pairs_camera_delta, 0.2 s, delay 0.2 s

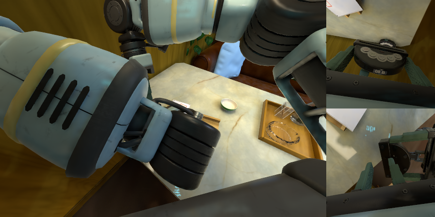R -53 -37 352, 18 89 43, 46 31 -83, 33. L -44 31 334, -33 -8 94, -86 44 -27, 107. Base. Head -12 49. Camera 451, 0 -66 -75

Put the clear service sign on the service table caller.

R: position x=+30 y=-42 z=+61 rotation rx=-3.8 ry=-13.5 rz=+0.9 grip=+69 | L: position x=-13 y=+5 z=+10 rotation rx=+2.8 ry=+2.8 rz=-16.5 grip=-10 | base forward=+0 left=+0 turn_left=+0.0
